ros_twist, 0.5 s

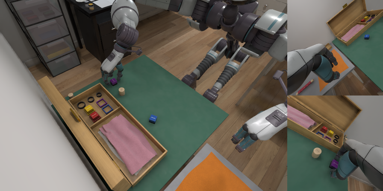R 823 -223 28, 0 -1 -100, 99 -10 0, 25, tips 21 26 153, 22 89 155, 8 55 93. L 715 400 153, -1 0 -100, -98 21 1, 26, tips 21 -35 153, 30 -81 155, 6 -82 155. Base. Camera 1132 334 675, -43 -45 -78, -74 68 2

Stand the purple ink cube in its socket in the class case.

right_twist: {linear: {x: 0.000, y: 0.000, z: 0.000}, angular: {x: 0.00, y: 0.00, z: 0.00}}
right_gripper: {position: 0.017}
right_thumb: {thumb_x: 0.000, thumb_y: 0.011, thumb_z: 0.000}
right_index: {index_x: 0.001, index_y: -0.010, index_z: 0.000}
right_middle: {middle_x: 0.000, middle_y: 0.000, middle_z: 0.000}
left_twist: {linear: {x: 0.000, y: 0.000, z: 0.000}, angular: {x: 0.00, y: 0.00, z: 0.00}}
left_gripper: {position: 0.026}
left_thumb: {thumb_x: 0.000, thumb_y: 0.000, thumb_z: 0.000}
left_index: {index_x: 0.000, index_y: 0.000, index_z: 0.000}
left_middle: {middle_x: 0.000, middle_y: 0.000, middle_z: 0.000}
cmd_vel: {linear: {x: 0.000, y: 0.000}, angular: {z: 0.000}}
